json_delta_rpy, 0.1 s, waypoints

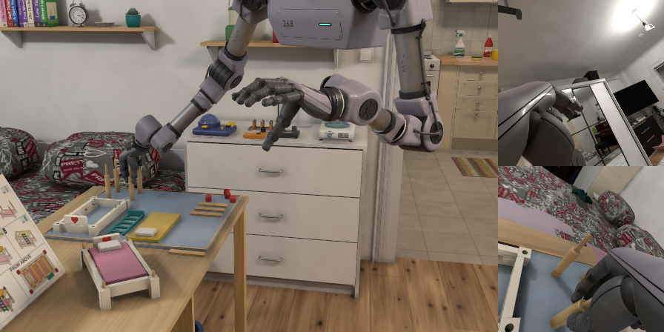R 201 -708 89, -1 0 -100, 10 -99 0, 12, tips 15 32 125, 22 60 126, 5 60 126, -11 40 66, -27 38 60. L 476 232 478, 80 -27 -54, -56 -1 -83, 96, tips 15 12 123, 26 -105 124, 5 -106 125, -16 -106 122, -40 -102 103. Base. Camera 1130 936 679, -65 -71 -28, -74 67 0

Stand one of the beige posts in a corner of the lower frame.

{"right": {"position": {"x": 0.0, "y": -0.3, "z": 0.2}, "rotation": {"roll": -0.6, "pitch": -0.4, "yaw": 0.5}, "grip": 0.00, "thumb": {"thumb_x": 1.9, "thumb_y": 13.5, "thumb_z": -4.8}, "index": {"index_x": -0.1, "index_y": -5.9, "index_z": -2.7}, "middle": {"middle_x": 0.0, "middle_y": -5.3, "middle_z": -3.1}, "ring": {"ring_x": 0.0, "ring_y": 0.0, "ring_z": -3.0}, "little": {"little_x": 0.0, "little_y": 0.0, "little_z": -3.0}}, "left": {"position": {"x": -0.8, "y": -0.2, "z": 0.3}}, "base": {"forward": 0.1, "left": 0.1, "turn_left": 0.0}}
